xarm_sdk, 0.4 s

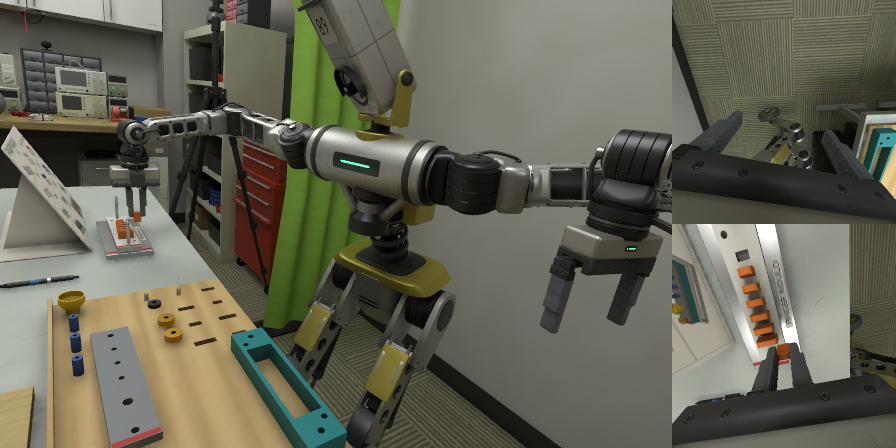R 307 -558 101, 0 1 -100, -97 25 0, 17. L 169 450 206, 0 0 -100, 86 -51 0, 110. Base. Camera 743 481 441, -74 -60 -30, -65 75 11
right.set_servo_cartesian([307.4, -558.1, 100.8, 179.9, 0.5, -104.7])
right.set_gripper_position(129)
left.set_servo_cartesian([169.4, 450.4, 206.1, 179.8, -0.1, 59.6])
left.set_gripper_position(850)
base.move(0.0, 0.0, 0.0)

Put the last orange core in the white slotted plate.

right.set_servo_cartesian([304.2, -656.0, 99.6, 180.0, 0.2, -104.6])
right.set_gripper_position(60)
left.set_servo_cartesian([169.5, 450.3, 206.1, 179.9, -0.2, 59.6])
base.move(-0.1, 0.0, 0.0)
